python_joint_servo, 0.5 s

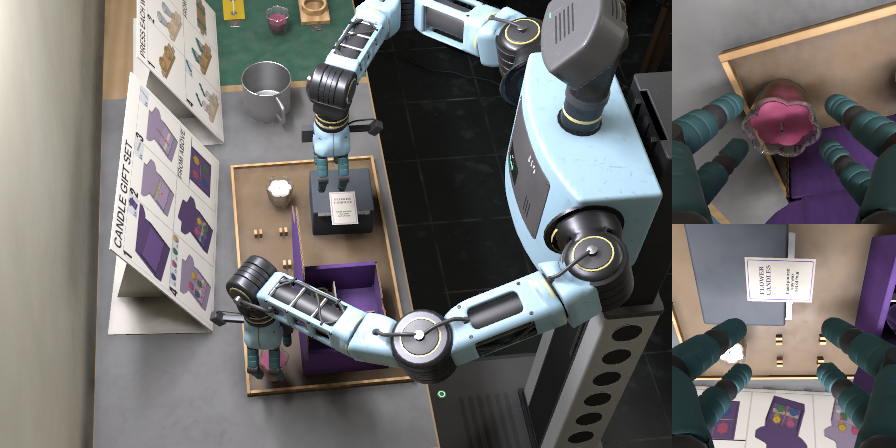R joints 75 54 -74 118 84 -98 -27, 417 -186 196, 0 0 -100, 0 100 0, 49, tips 18 -33 131, 19 33 131, -19 33 131, -19 -32 131. L joints 70 16 -80 57 75 -89 115, 549 118 63, -12 3 -99, -26 -96 0, 53, tips 19 35 131, 19 -35 131, -19 -35 131, -19 35 131. Torso joints 751. Base. Camera 588 1081 1663, -9 -61 -79, -99 11 2
right.servo_j([1.309, 0.937, -1.285, 2.063, 1.463, -1.706, -0.474])
right.gripper.move(0.049)
right.move_thumb(0.018, -0.033, 0.131)
right.move_index(0.019, 0.033, 0.131)
right.move_middle(-0.019, 0.033, 0.131)
right.move_ring(-0.019, -0.032, 0.131)
left.servo_j([1.220, 0.282, -1.402, 0.998, 1.302, -1.554, 2.007])
left.gripper.move(0.053)
left.move_thumb(0.019, 0.035, 0.131)
left.move_index(0.019, -0.035, 0.131)
left.move_middle(-0.019, -0.035, 0.131)
left.move_ring(-0.019, 0.035, 0.131)
torso.move(0.751)
base.move(0.000, 0.000, 0.000)

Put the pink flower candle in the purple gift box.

right.gripper.move(0.050)
right.move_thumb(0.019, -0.033, 0.131)
right.move_ring(-0.019, -0.033, 0.131)
left.servo_j([1.217, 0.280, -1.402, 0.994, 1.298, -1.549, 2.006])
left.gripper.move(0.043)
left.move_thumb(0.019, 0.030, 0.131)
left.move_index(0.019, -0.030, 0.131)
left.move_middle(-0.019, -0.030, 0.131)
left.move_ring(-0.019, 0.030, 0.131)
